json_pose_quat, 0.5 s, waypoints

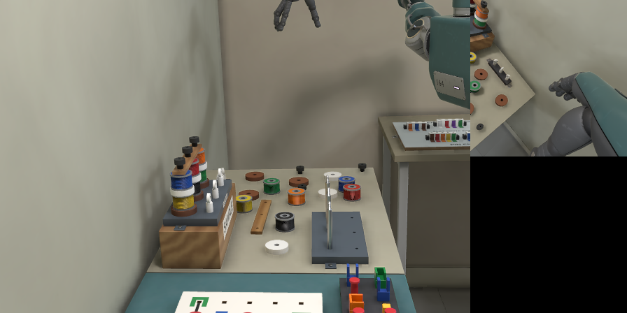R 372 -366 447, 0 0 -100, 100 0 0, 96, tips 15 -12 123, 21 106 124, 4 106 125, -13 107 122, -28 104 102. Base. Camera 973 1379 620, -20 -93 -30, -97 23 -6
{"arm": {"position": [0.372, -0.366, 0.447], "rotation": [0.001, -0.707, -0.707, 0.000], "gripper": 0.096, "thumb": [0.015, -0.012, 0.123], "index": [0.021, 0.106, 0.124], "middle": [0.004, 0.106, 0.125], "ring": [-0.013, 0.107, 0.122], "little": [-0.028, 0.104, 0.102]}, "base": [0.000, 0.000, 0.000]}

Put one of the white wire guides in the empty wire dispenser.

{"base": [-0.004, 0.040, 0.114]}
